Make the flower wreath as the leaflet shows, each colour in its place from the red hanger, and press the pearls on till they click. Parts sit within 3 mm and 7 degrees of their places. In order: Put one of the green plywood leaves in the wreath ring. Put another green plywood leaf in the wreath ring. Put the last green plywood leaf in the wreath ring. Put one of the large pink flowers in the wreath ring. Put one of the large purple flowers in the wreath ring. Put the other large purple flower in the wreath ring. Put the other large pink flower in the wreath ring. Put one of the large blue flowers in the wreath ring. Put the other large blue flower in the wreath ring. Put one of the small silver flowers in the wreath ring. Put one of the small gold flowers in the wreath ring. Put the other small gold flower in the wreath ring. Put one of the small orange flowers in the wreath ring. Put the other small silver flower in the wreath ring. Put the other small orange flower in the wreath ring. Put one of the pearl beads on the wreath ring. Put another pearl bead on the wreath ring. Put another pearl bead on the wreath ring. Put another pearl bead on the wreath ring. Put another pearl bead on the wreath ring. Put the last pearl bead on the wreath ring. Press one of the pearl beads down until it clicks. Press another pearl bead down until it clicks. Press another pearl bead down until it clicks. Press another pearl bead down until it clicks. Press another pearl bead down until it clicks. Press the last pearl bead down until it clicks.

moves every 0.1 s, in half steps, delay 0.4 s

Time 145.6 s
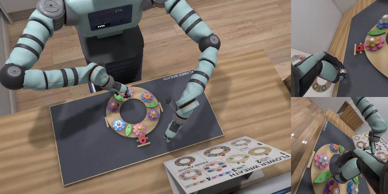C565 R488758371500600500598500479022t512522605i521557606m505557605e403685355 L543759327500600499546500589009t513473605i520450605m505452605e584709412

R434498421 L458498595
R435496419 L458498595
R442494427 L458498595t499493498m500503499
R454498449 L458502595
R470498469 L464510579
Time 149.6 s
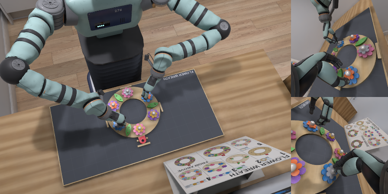C565 R489763340500600500595500470000t512537604i520542605m505543605e407676355 L522758377500600500546500589039t512486605i520434605m505435606e598709431

Rt502514494i499494498 L595496492
Rm499495498 L593498492
Ri499494497 L595498492
Rt502513493 L596498493
Rt502513494m500496498 L596498493
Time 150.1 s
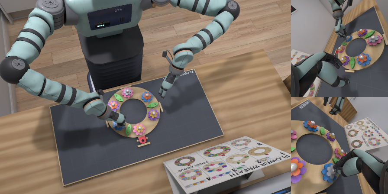C565 R489763340500600500595500470000t512537603i519541605m505542604e408676355 L543750375500600500546500589040t512487605i520434605m505434605e605696445

Ri499496498 L595500492
L583500493
L563498496
Rt502512494m500497498 L541496497
hold
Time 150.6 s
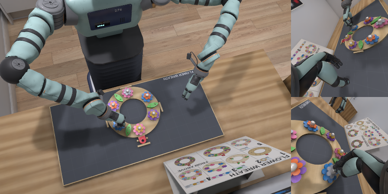C565 R489763340500600500595500470000t512538603i520540604m503541604e407676355 L569750373500600500546500589040t512487605i520434605m505434605e608689458

L504500499
hold
hold
hold
hold
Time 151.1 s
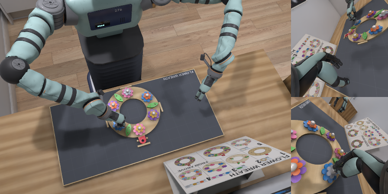C565 R488763340500600500595500470000t512537602i521539604m503541604e407676355 L581750372500600500546500589040t512487605i520434605m505434605e608688461

L499500498
Ri499497499
L501500498
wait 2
R504496499 L500498500
R512480497
R539474491t501506497i499498499m500499499
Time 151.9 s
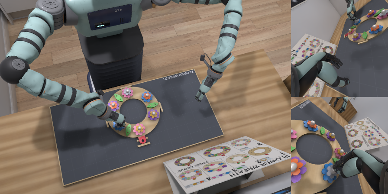C565 R488763340500600500595500470000t512537602i521539604m503541604e407676355 L581750372500600500546500589040t512487605i520434605m505434605e608688461

R566478490t500497501i500502501m501502501
R582488487t500496501m501503501
R583496485m501502501
R565506486
R541516490e546520501
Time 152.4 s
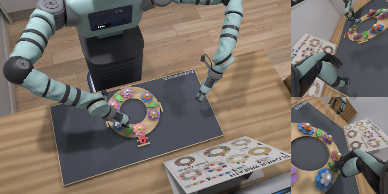C565 R495760338500600500595500470000t512541601i522540605m503542604e411674355 L582750371500600500546500589040t512487605i520434605m505434605e608688461

R517522495e529522500
R502522499t500500501i499499500m500499500
R499512502
R496510501t501505499i498496499m500497499
Rt502510496i498494497m500494497
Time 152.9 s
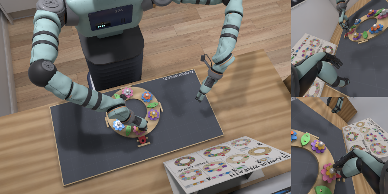C565 R513762335499600500595501470000t512537602i522542606m504544605e429677354 L582750371500600500546500589040t512487605i520434605m505434605e608688461

Rt502511495i498493497m500493496
R498508501m500494497
R501494502
R506480507
R525472530t503511496i498498499
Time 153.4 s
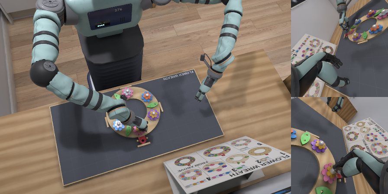C565 R513763335500600500595500470000t512539602i520539604m504543605e431679354 L582750372500600500546500589040t512487605i520434605m505434605e608688461

R543478556
R555488570m501494497
R557496569t503511496i498496498
R544508552
R526516534
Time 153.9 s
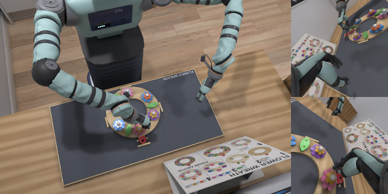C565 R516760337500600500595500470000t511540602i520537604m503542605e432676355 L582751371500600500546500589040t512487605i520434605m505434605e608688461

R511520518t502507497i500497499m500495497
R500522506t501499500i501502501m500500499
R495514504t500498500i501502501m500501500
Rt501503499i500498499m500496498
Rt502508497i498494498m500492497
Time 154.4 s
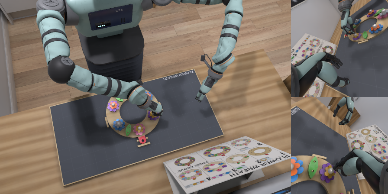C565 R529762352500600500595500470000t511541602i519538604m505543605e444677358 L582750372500600500546500589040t512487605i520434605m505434605e608688461

Rt502509496m500491496
R498510501
Rt502508497
R492506500i497495498
R492506500
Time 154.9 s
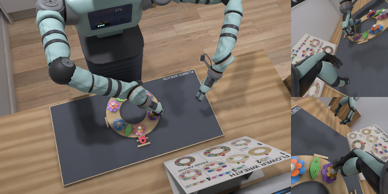C565 R529763353500600500595500470000t512543601i521539605m505545605e445679358 L582750372500600500546500589040t512487605i520434605m505434605e608688461

hold
R494506500i498494497
hold
hold
hold
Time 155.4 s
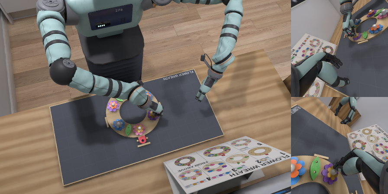C565 R530764353500600500595500470000t512544602i519540605m505545605e445680358 L582750372500600500546500589040t512487605i520434605m505434605e608688461

R494506500
R494508500
hold
hold
Ri498492497
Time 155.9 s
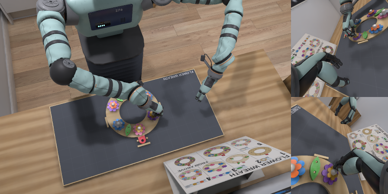C565 R530764353500600500595500470000t512544602i520540604m505545605e445680358 L582750372500600500546500589040t512487605i520434605m505434605e608688461

hold
R492502500i497493497
R492488502t501504498i497496498m500493496
R490474509e499476502
R481470537t502508497i498495498m499492496e490474501
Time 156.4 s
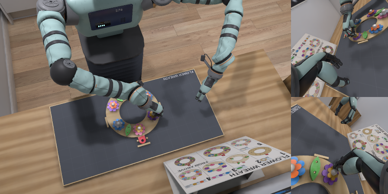C565 R530765353500600500595500470000t513544601i521540605m505545606e445681358 L582750372500600500546500589040t512487605i520434605m505434605e608688461

R475474567t502508497e485484498
R472484585t502509496
R469498588t502506497i498497498m500494497
R476508569
R484516546t502508497i498496498m500493497
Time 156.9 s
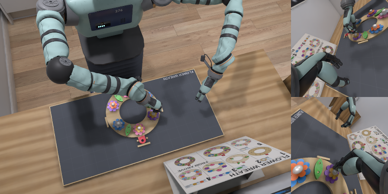C565 R527760358500600500595500470000t512542602i520539604m505544605e443677358 L582750371500600500546500589040t512487605i520434605m505434605e608688461

R490522524t502510496i498495498m500492496
R496522507t502503499i499498499m500496498
R497514503t500497501i501502501m499499500
R496508501t500500499i500499499m499497498
Rt501500500i500497499
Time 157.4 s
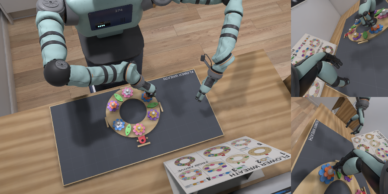C565 R522762376500600500595500470000t512542602i519539604m505543605e441680356 L582750372500600500546500589040t512487605i520434605m505434605e608688461

Ri499496499m500496498
hold
R496504499
R496506499
hold
hold
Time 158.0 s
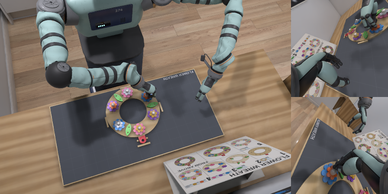C565 R522764376500600500595500470000t513543602i521540605m505545605e441683356 L582750372500600500546500589040t512487605i520434605m505434605e608688461

R494506500
hold
R494508500m500495498
Rt501501500
Rt501502499i498495498m500494497
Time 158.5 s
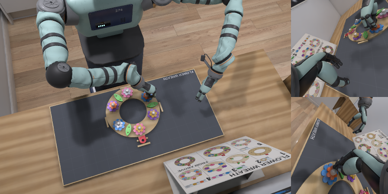C565 R522764376500600500595500470000t513543602i521540605m505545606e441683356 L582750372500600500546500589040t512487605i520434605m505434605e608688461

Rt501503499
Rt501504499i497494498m500493497
R492502502t501505498i497493497m499493496 L496496501
R492488502m499492496
R486472502t501507497i497492497m499491496
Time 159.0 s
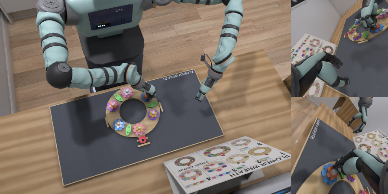C565 R522765376500600500595500470000t513544601i521540605m505545606e441684356 L582750372500600500546500589040t512487605i520434605m505434605e608688461

R459468508t502508496e470470496
R430474516t501502499i498499499m500496498e448476492
R412486521t501501500i498500500e433490490
R408498520t501502499m500496498e424502490
R427508514t502509496i498495498m500492496e445512495
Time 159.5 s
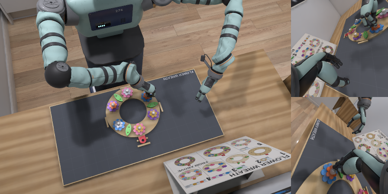C565 R521762376500600500595500470000t513543602i521538604m505543605e440681356 L582751371500600500546500589040t512487605i520434605m505434605e608688461

R453516511t502507497i498495498m500494497
R475524507
R490524503t501501500i499499499m499497498
R496514501t500497501i501501501m499499500
Rt500501499i500498499m499496498
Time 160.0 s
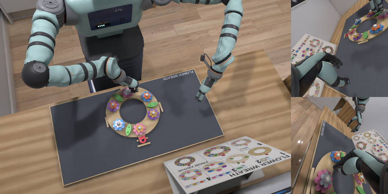C565 R501760380501600500595499470000t512543602i520540605m505543605e423680354 L581750372500600500546500589040t512487605i520434605m505434605e608688461

Rt501508496i499494498m499492496
Rt502509496i497493497m500491495
hold
R496504501
R496506501i497491496
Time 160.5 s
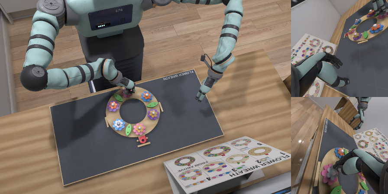C565 R498764381500600500595500470000t513544602i520541605m505545606e421684353 L582750372500600500546500589040t512487605i520434605m505434605e608688461

hold
hold
R496506499
hold
R494506500
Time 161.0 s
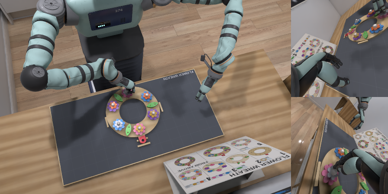C565 R498764381500600500595500470000t513544602i519540605m505543605e421684353 L582750372500600500546500589040t512487605i520434605m505434605e608688461

hold
hold
R493488498
R488472493
R470470473t502508496
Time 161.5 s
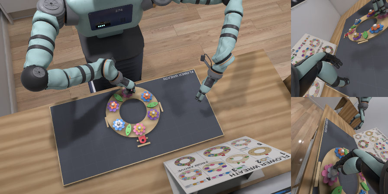C565 R498765381500600500595500470000t513544602i519540605m505544605e421684353 L582750372500600500546500589040t512487605i520434605m505434605e608688461

R451476452t502506497i499495498m500493497
R441486438t502507497e427462514
R438494435t502509496i499494497m499493496
R450506448t501507497i499495498m499493497
R467516466t501508497i498495498
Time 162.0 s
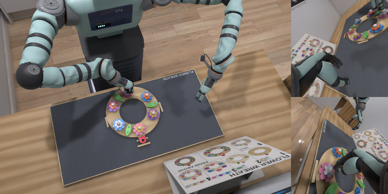C565 R497761380500600500595500470000t512544602i519540605m505543605e416680354 L582750371500600500546500589040t512487605i520434605m505434605e608688461

R485522484t501505498i498496499m500494498
R495524497t499496501i500501501m500499500
Rt499497500i500499499
R497506503t499499499i499496498m500497498
hold
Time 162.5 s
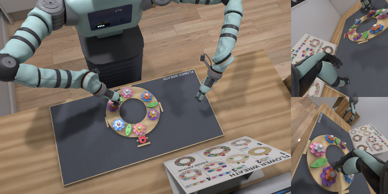C565 R482761364500600500595500470000t513543602i520540605m505543605e400675357 L582750372500600500546500589040t512487605i520434605m505434605e608688461

Ri499496499
Rt500500501i498496499
R496504501
R496506501
R494506502
